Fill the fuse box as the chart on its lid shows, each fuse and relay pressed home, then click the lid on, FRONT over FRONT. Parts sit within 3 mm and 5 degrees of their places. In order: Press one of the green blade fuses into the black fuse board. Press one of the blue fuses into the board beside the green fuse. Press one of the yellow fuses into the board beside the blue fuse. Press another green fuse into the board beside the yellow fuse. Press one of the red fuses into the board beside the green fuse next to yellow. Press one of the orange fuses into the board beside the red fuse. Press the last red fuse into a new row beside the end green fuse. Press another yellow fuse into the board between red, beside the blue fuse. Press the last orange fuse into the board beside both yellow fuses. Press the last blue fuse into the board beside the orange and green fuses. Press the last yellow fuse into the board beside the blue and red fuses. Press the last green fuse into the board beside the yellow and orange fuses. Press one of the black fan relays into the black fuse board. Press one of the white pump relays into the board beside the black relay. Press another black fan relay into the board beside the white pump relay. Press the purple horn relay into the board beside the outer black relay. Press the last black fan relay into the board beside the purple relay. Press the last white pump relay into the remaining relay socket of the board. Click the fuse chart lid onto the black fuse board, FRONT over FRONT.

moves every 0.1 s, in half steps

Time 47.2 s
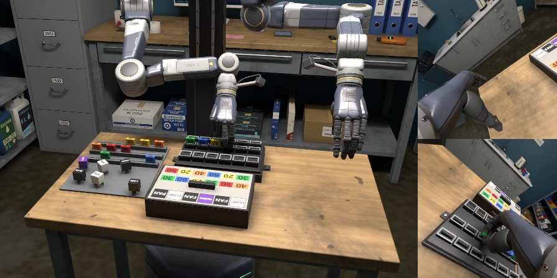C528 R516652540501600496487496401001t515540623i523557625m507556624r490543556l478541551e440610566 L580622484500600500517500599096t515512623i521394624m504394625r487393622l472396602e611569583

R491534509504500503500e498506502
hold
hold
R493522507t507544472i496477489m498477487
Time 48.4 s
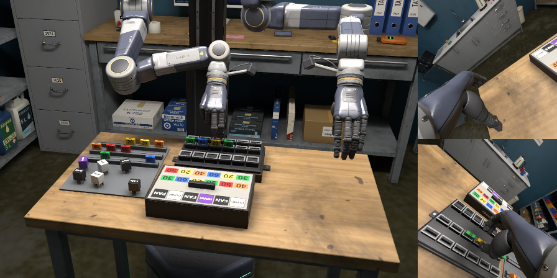C528 R508643541499600498487498401026t516527624i523569625m506567625r490542558l478540553e434607564 L580622484499600500517500599096t515512623i521394624m504394625r487393622l472396602e611569584

R396490509502502500500r500499503l500499503e408512520
R396498509e405510528
R398500509r500500502l500500502e404508537
R399500511e403504547
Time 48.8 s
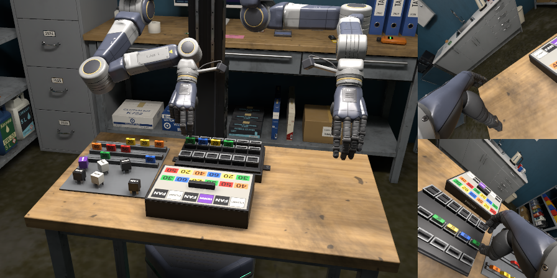C528 R483642543500600499486499401033t515523624i523571625m506571625r490541562l478539557e413610571 L579622484500600500517500599096t515512623i521394624m504394625r487393622l472396602e611569584

R397500511e402500555
R396500509502502500500r500500502l501500502e403496565
R396500507e407492575
R396502509r500500502e412488584
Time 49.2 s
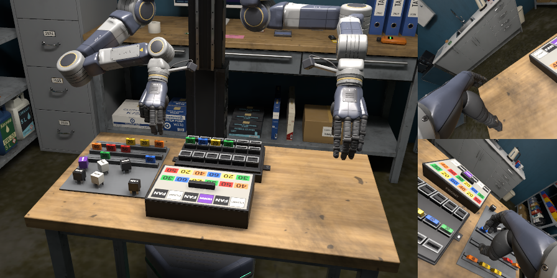C528 R461642544500600499486499401033t515523624i523571625m506571625r490541565l479539559e392609585 L579622484500600500517500599096t515512623i521394624m504394625r487393622l472396602e611569584

R396504509r500499501e417484593
R398508509500502500500r500499501e426480602
R406514508e440478600
R426524507
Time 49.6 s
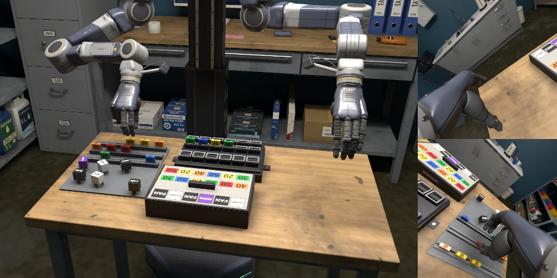C528 R440645546500600500485500401033t515523624i523571625m506571625r490540566l479539559e375605607 L579622484500600500517500599096t515512623i521394624m504394625r487393622l472396602e611569584

R448530507
R470526504
R486518502
R494514501
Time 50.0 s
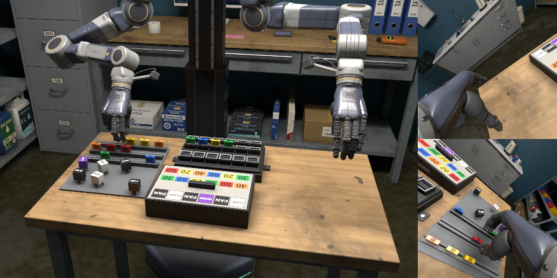C528 R434650546500600500485500401033t515523624i523571625m506571625r490540566l479539559e372605617 L579622484500600500517500599096t515512623i521394624m504394625r487393622l472396602e611569584

R498510502
R498506502
hold
hold
hold
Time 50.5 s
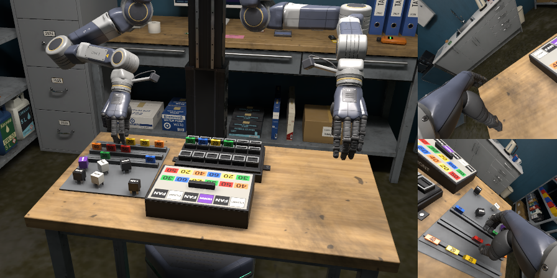C528 R434651546500600500485500401033t515523624i523571625m506571625r490540566l479539559e372605618 L579622484500600500517500599096t515512623i521394624m504394625r487393622l472396602e611569584

R502508502t500504500i500496500m500496500
R502516502502502500500
R502524502i500496500m500496500
R502526502t500503500i500496500m500496500
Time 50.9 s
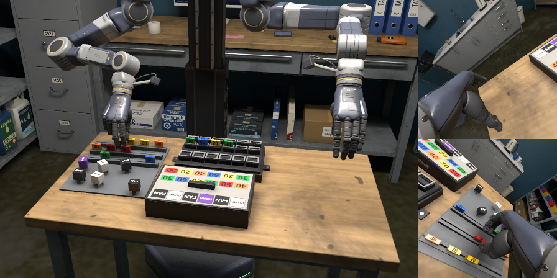C528 R435655546500600501484501401025t515526624i523567625m506567625r490540566l479539559e373607617 L579622484500600500517500599096t515512623i521394624m504394625r487393622l472396602e611569584

R501524504i500496500m500496500
R499522504t499503500i500496500m500496500
R498516502t499503500i500496500m500496500
R500508502t500503500i500496500m500496500e499498496
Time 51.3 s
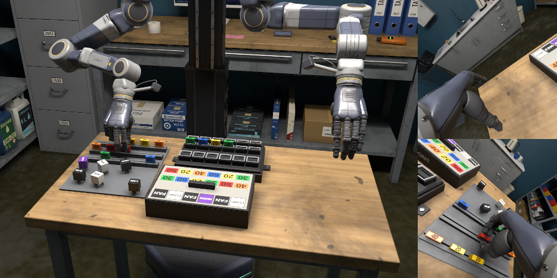C528 R435659546500600501484501401017t515529624i523562625m506562625r490540566l479539559e374609619 L579622484500600500517500599096t515512623i521394624m504394625r487393622l472396602e611569584

Rt500503500i500496500m500496500
R498500502t500503500i500496500m500496500
R498500502t500503500i500496500m500496500
Rt500503500i500495500m500496500
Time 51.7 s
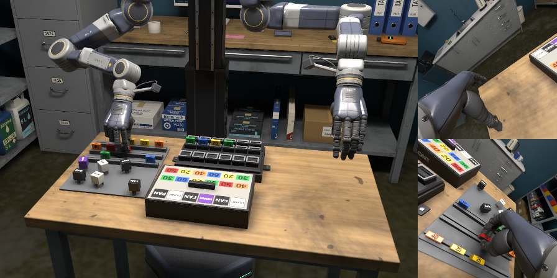C528 R435660546500600501484501401009t515533624i523557625m506557625r490540566l479539559e374608618 L579622484500600500517500599096t515512623i521394624m504394625r487393622l472396602e611569584

Rt500503500i500495500m500496500
Rt500499500i500498500m500501500
Rt501508497i499497498m500497498r500500499l500500499
R500496502t502517494i498494496m499493496r500500497l500500497
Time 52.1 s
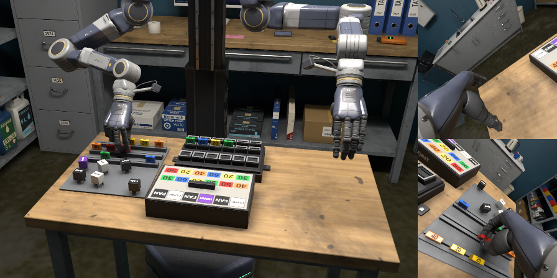C528 R435660546500600501484501401007t515533624i524555626m506555625r490540566l479539559e374608618 L579622484500600500517500599096t515512623i521394624m504394625r487393622l472396602e611569584

R500478502t502522492i498491496m499490495
R500454502i498490496r500500497
R508426501t502519493r500500497l501501498
R522410499i498489496l501501498e501478447
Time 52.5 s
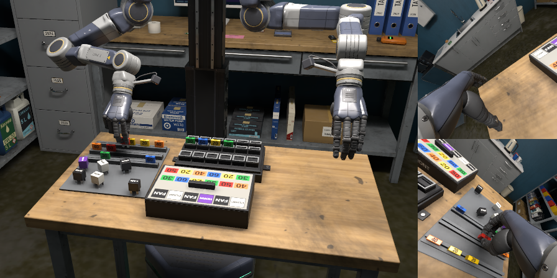C528 R435650546500600500484500401004t515536623i523555625m506555625r491540562l479539556e373606615 L579622484500600500517500599096t515512623i521394624m504394625r487393622l472396602e611569584

R552422497498500500500r500500497l501501498e521488413
R582448494r500500497l500500498e548504387
R602476491e571514378
R608492492r499501498l500500498e586514386
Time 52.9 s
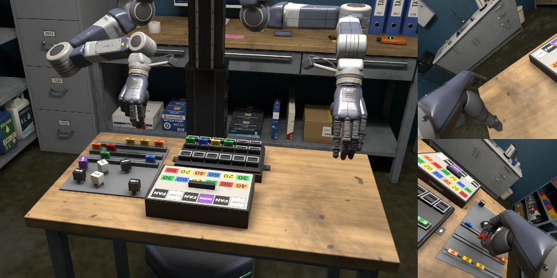C528 R451638544500600500484500401004t515536623i524555625m506555625r491540559l479540553e382606593 L579622484500600500517500599096t515512623i521394624m504394625r487393622l472396602e611569584

R610498492498500500500e596512399
R610500492e602506412
R608500494498500500500r500501499l500501499e605502424
R608500494e609500438
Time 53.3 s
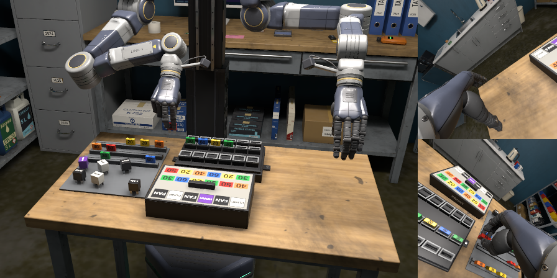C528 R473638542500600499483499401004t515536623i524554625m506555625r490541558l479540552e404607573 L580622484500600500517500599096t515512623i521394624m504394625r487393622l472396602e611569584

R608500492498500500500e608494448
R608498492r500501499l500501499e606490458
R608498494498500498500e605486468
R606500494496500499500e602484479
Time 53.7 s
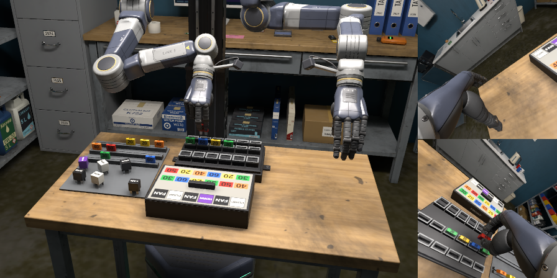C528 R500638540499600498483498402004t515536623i524555625m506555625r490542556l478542551e428605564 L580622484500600500517500599096t515512623i521394624m504394625r487393622l472396602e611569584

R606500492e601482487
R604504493e598482493
R584518495e579490502
R560530496e554500509
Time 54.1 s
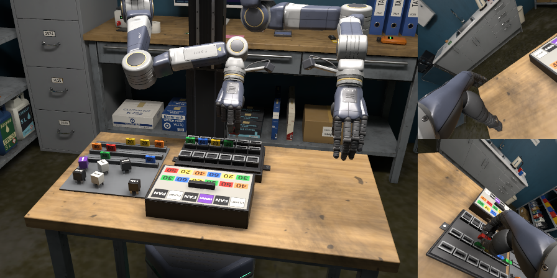C528 R520639538499600497483497402004t515536623i524554625m506555625r490542556l478542551e449602562 L580623484500600500517500599096t515512623i521394624m504394625r487393622l472396602e611569584

R530530498e527506509
R508524503
R499518504
R496514502
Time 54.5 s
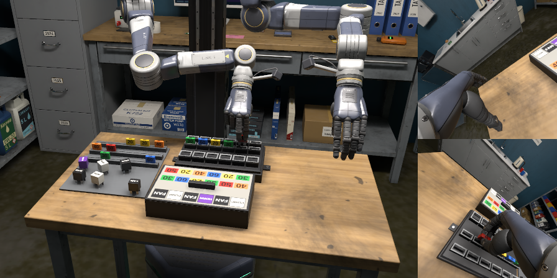C528 R526646538499600497483497402004t515536623i524554625m506555625r490542556l478542551e453604564 L579622484500600500517500599096t515512623i521394624m504394625r487393622l472396602e611569584

hold
hold
hold
hold
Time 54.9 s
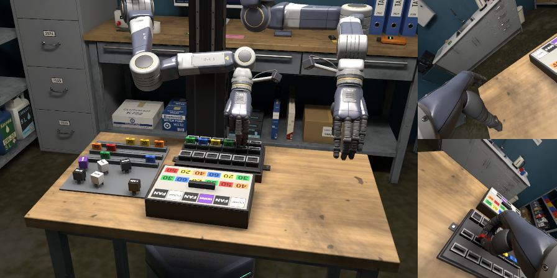C528 R526647537499600497483497402004t515536623i524554625m506555625r490542556l478542551e452604564 L580622484500600500517500599096t515512623i521394624m504394625r487393622l472396602e611569584

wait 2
R499504504
R497508504498500498500
R497512504
R499512504
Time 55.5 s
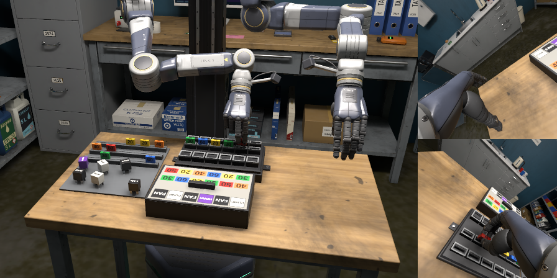C528 R526648538500600496483496402004t515536623i524554625m506555625r490542556l478542551e452605564 L580622484500600500517500599096t515512623i521394624m504394625r487393622l472396602e611569584

R498510502
R498508502
R496506502
hold
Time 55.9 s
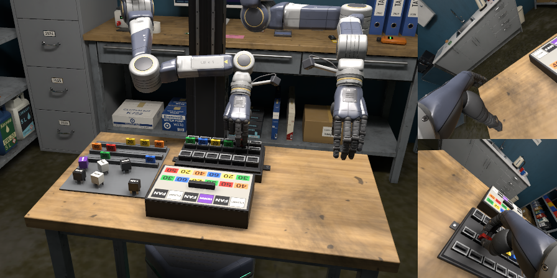C528 R526650538500600496483496402003t515536623i524554625m506555624r490542556l478542551e452606565 L580622484500600500517500599096t515512623i521394624m504394625r487393622l472396602e611569584

hold
hold
R499506504t504533483i496482491m499484491l501500501
R499510504t508548466i494473484m498475484r500501501
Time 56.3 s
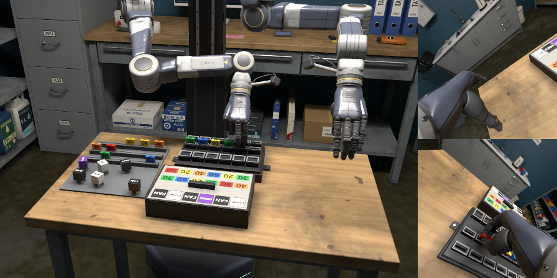C528 R526651538500600496483496402003t515537623i521554625m507554624r490542556l478542551e451606565 L579622484500600500517500599096t515512623i521394624m504394625r487393622l472396602e611569584

R497516504t509551462i494470482m498474482r500501500
R493526507t509551461i495469481m496473481
R491534509t509550462m497472481l500500499
R491536509t510550461i493470482
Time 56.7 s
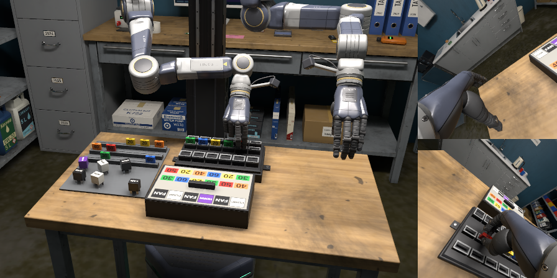C528 R526652538501600495483495402001t515538622i523554625m507555624r490543557l479542551e451607566 L580622484500600500517500599096t515512623i521394624m504394625r487393622l472396602e611569584

R491536509i493470482
hold
hold
R495514505t504530485i496484493m498485492e502496498
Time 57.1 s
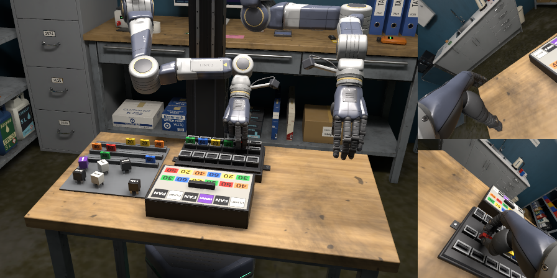C528 R526653538501600494483494402001t516538623i523554625m507554624r490543556l478542551e451608566 L580622484500600500517500599096t515512623i521394624m504394625r487393622l472396602e611569583

R498500502t500501500i500499500m500499500
R498498502t500499500i501501500m499501500
R498496502t500498500i502503500m498503500
R499490504502500500500t500498499i501504499m500503499
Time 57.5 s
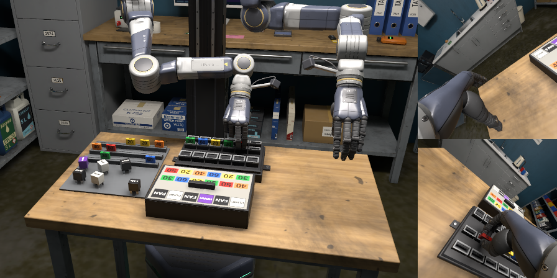C528 R526652538500600496483496402008t516534623i524557625m507557624r490543556l478542551e451606565 L579623484500600500517500599096t515512623i521394624m504394625r487393622l472396602e611569583

R499482504t500497500i500506500m500505500r500499502l500499501
R498476502502500500500t499497501r500498504l501497503
R498476502504500499500t499498501m499503501r500499503l500499504
R498476502m499502501r500499507l500499503
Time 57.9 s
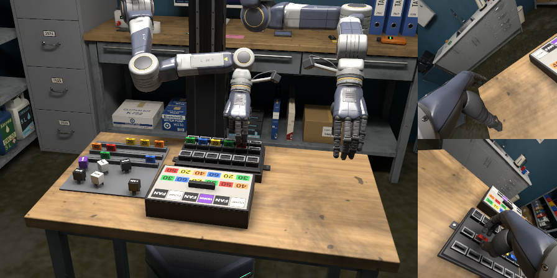C528 R526647538500600499483499401016t515531624i524562625m507561624r490541560l478540554e452605564 L580622484500600500517500599096t515512623i521394624m504394625r487393622l472396602e611569584

R498478502502500500500l500501504
Rr500499505l501499505
R499496504
hold
hold
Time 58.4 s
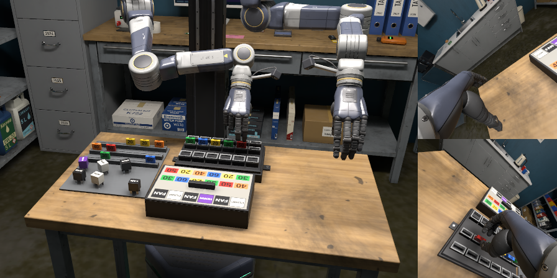C528 R526645538500600499483499401016t515531624i524562625m506562625r490540566l479539559e452604564 L580622484500600500517500599096t515512623i521394624m504394625r487393622l472396602e611569584

Rt500503500i500496500m500496500
Ri500495500
Rt500503500i500495500m500495500
R498498502t500503500i500495500m500495500
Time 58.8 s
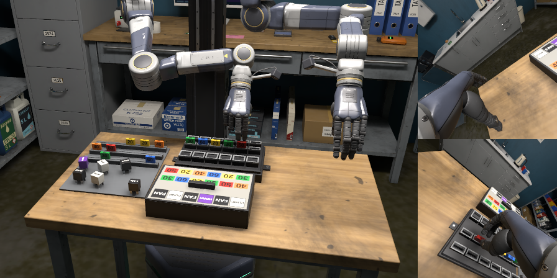C528 R526645538500600499483499401008t515534624i524557625m506558625r490540566l479539559e452604564 L580622484500600500517500599096t515512623i521394624m504394625r487393622l472396602e611569584

Rt500503500i500495500m500495500
Rt500503500i500495500m500495500
Rt500503501i500496500m500495500
Rt500503501i500497500
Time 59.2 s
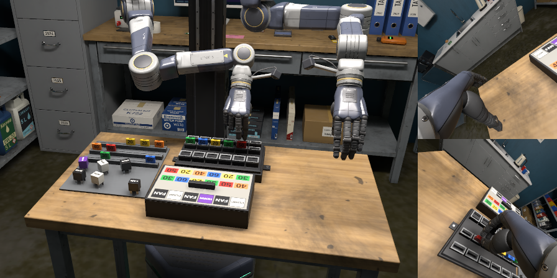C528 R526645538500600499483499401000t515537625i524552626m506551625r490540566l479539559e452604564 L580622484500600500517500599096t515512623i521394624m504394625r487393622l472396602e611569584

Rt500504500
Rt500505500
R498500502t501516494i498492497m499493496r500500499l500500499
R498504502t504534481i495483491m498484490r500500497l500500498
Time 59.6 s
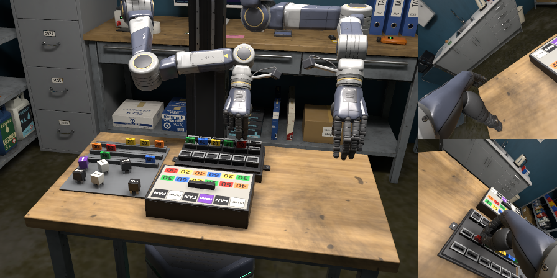C528 R526645538500600499483499401000t515542625i524550626m506550625r490540566l479539559e452604564 L580622484500600500517500599096t515512623i521394624m504394625r487393622l472396602e611569584

R498510502t505535479i494482490m498483489l501500497
R497516504i495483491r500500497
R497518504t503522488i496487494m498490494r500500497l501501497
R497516504t501514493i497492497m498494497
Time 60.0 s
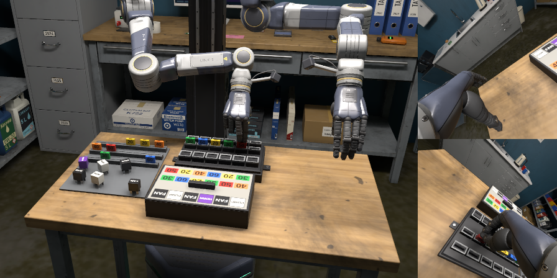C528 R525648538500600499483499401000t517547622i526549625m508548624r491540561l480540555e451605564 L579622484500600500517500599096t515512623i521394624m504394625r487393622l472396602e611569584

R495522507t500505497i499496499m498498499r500500497l500500498
R495528507502500502500t498497500i498501500m498502501r499500497l500500498
R493530509t500500499i498496499m500500501l500500498e498506502
R493532509t500502499m500499500r499502499l500501499
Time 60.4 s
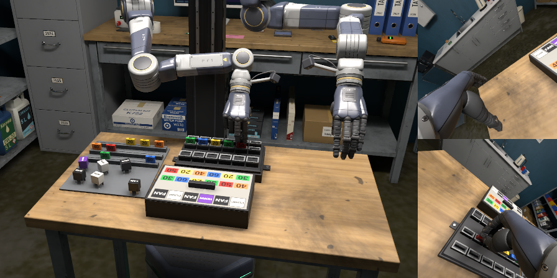C528 R526648538501600498483498401000t516545621i525550625m505547623r490540559l479540553e451605565 L579622484500600500517500599096t515512623i521394624m504394625r487393622l472396602e611569583

Rt500504499i498494498m500498500r500501501l500500501
Rt500506499i498496498r500501503l500500502
Rt501507499l500500503
R495530509t501507498i497493497m500497499r500500502l500500502
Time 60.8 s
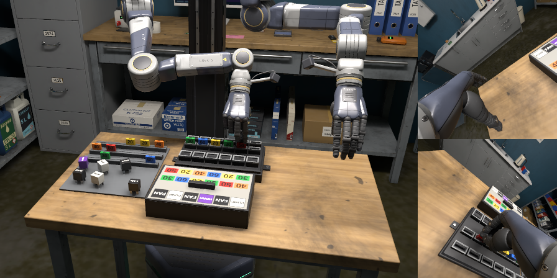C528 R526648538501600498483498401000t516547622i525551626m505547623r490541561l478540555e451605564 L579622484500600500517500599096t515512623i521394624m504394625r487393622l472396602e611569583

R495520505t500499500i498498499m501502500r500500502
R496510502t500486502i500509501m501514502r500500502l500500502
R496504502t499477503i500518500m501522502r500500502
R496496502t499476503i501520500m501521502r500500502
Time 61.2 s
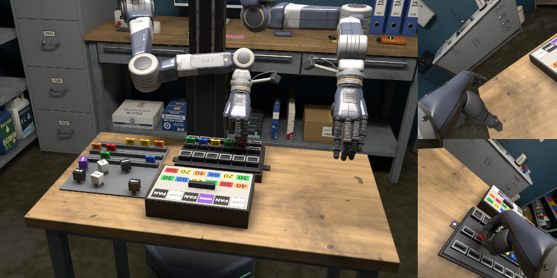C528 R526649538500600500483500401006t515536623i524557626m506557624r490541563l478540557e451605564 L580623484500600500517500599096t515512623i521394624m504394625r487393622l472396602e611569583

R486480504t500486501i499517499m501515501r500500502l500500502
R471464510t500495500i499506499m500505500r500500502
R440468518i499501500m500501500e449498492
R412480523r500499501l501499501e421508498
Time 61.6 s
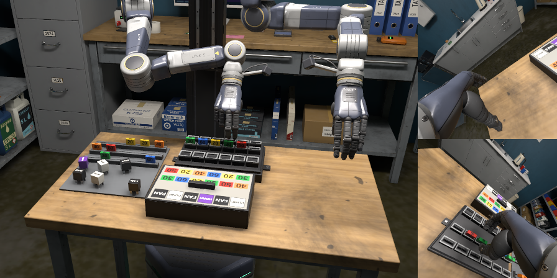C528 R516643540500600499483499401034t515522624i524572625m506572625r490541565l478540559e446605563 L580622484499600500517500599096t515512623i521394624m504394625r487393622l472396602e611569584

R397492527e408518508
R395496530500498500500i500499500e405522516
R395498530e402520525
R395500528e401514531
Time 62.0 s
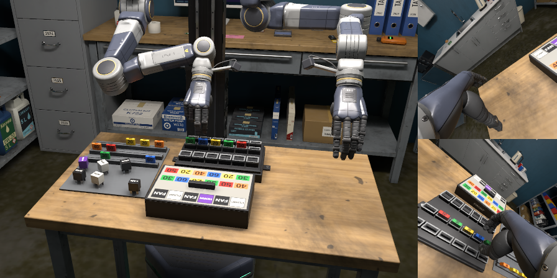C528 R493642546501600499484499401033t515522624i524571625m506571625r490540566l479539560e424609567 L579622484500600500517500599096t515512623i521394624m504394625r487393622l472396602e611569584

R395500528e400510539
R397502527e399506549
R397508527e399502559
R403514527e400496567
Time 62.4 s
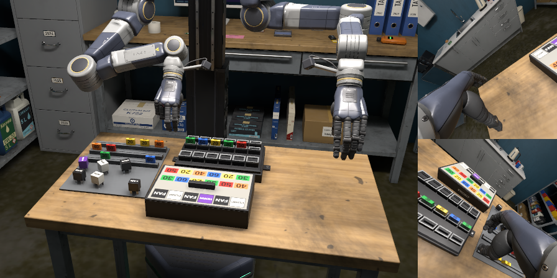C528 R474643551500600499484499401033t515522624i524571625m506571625r490540566l479539560e402611578 L580622484500600500517500599096t515512623i521394624m504394625r487393622l472396602e611569584

R420524522
R442530516
R467526510
R485520506
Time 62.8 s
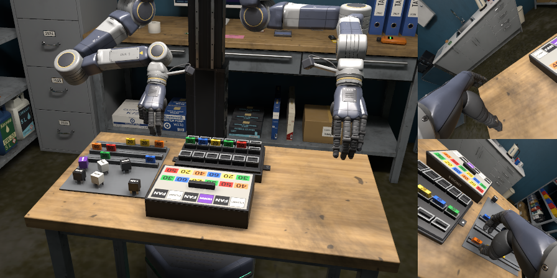C528 R460649555500600499484499401033t515522624i524571625m506571625r490540566l479539560e388610590 L579622484500600500517500599096t515512623i521394624m504394625r487393622l472396602e611569584

R494516503
R496512501
R498506502
hold
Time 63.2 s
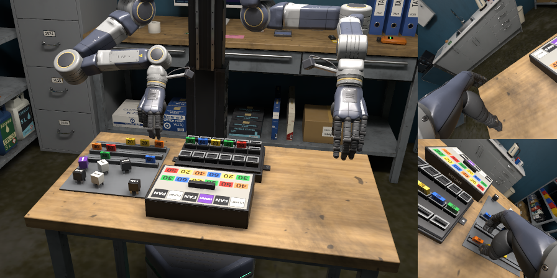C528 R460651555500600500484500401033t515522624i524571625m506571625r490540566l479539560e387610592 L580622484500600500517500599096t515512623i521394624m504394625r487393622l472396602e611569584

R498500502
hold
R498500502t500504500i500496500m500496500
R498508502t500505500m500495500
R500518502t500505500i500495500m500495500
R500524502t500504500i500495500m500495500
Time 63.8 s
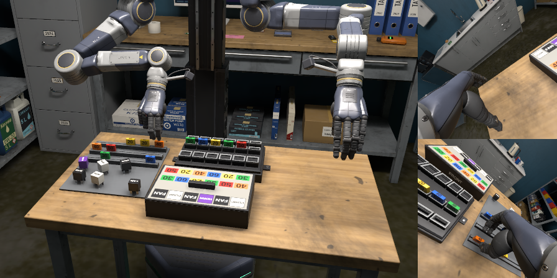C528 R460653555500600499484499401025t515527624i524567625m506567625r490540566l479539560e387611592 L579622484500600500517500599096t515512623i521394624m504394625r487393622l472396602e611569584

R501526504t500504500i500495500m500495500
R501524504500500500500t500504500i500495500m500495500e498498500
R501522504t500504500i500495500m500495500
R498516502t500504500i500495500m500495500
